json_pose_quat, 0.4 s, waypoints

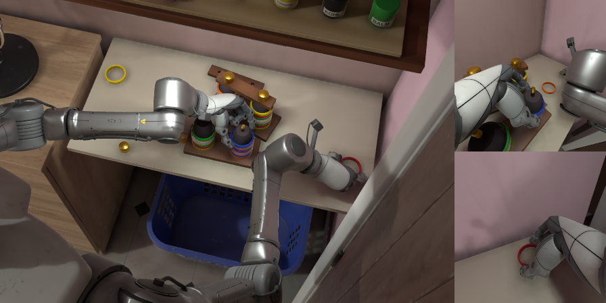R 707 -430 16, 66 -22 -72, -34 -94 -3, 40, tips 12 11 134, 16 89 136, 7 47 80, -11 43 71. L 628 -152 94, -16 -54 -83, -97 25 2, 40, tips 12 -10 134, 16 -85 136, 7 -47 76, -11 -44 67. Base. Camera 13 -385 1287, 41 18 -89, 44 -90 2
{"right": {"position": [0.707, -0.430, 0.016], "rotation": [0.052, 0.912, -0.164, 0.372], "gripper": 0.040, "thumb": [0.012, 0.011, 0.134], "index": [0.016, 0.089, 0.136], "middle": [0.007, 0.047, 0.080], "ring": [-0.011, 0.043, 0.071]}, "left": {"position": [0.628, -0.152, 0.094], "rotation": [0.238, 0.588, -0.753, 0.173], "gripper": 0.040, "thumb": [0.012, -0.010, 0.134], "index": [0.016, -0.085, 0.136], "middle": [0.007, -0.047, 0.076], "ring": [-0.011, -0.044, 0.067]}, "base": [0.000, 0.000, 0.000]}

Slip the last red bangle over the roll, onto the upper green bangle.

{"right": {"position": [0.707, -0.429, 0.012], "rotation": [0.053, 0.913, -0.163, 0.370], "gripper": 0.039, "thumb": [0.012, 0.009, 0.134], "index": [0.016, 0.081, 0.136]}, "left": {"position": [0.628, -0.148, 0.123], "gripper": 0.047, "thumb": [0.011, -0.006, 0.134], "index": [0.016, -0.093, 0.136], "middle": [0.007, -0.047, 0.078], "ring": [-0.011, -0.043, 0.069]}}
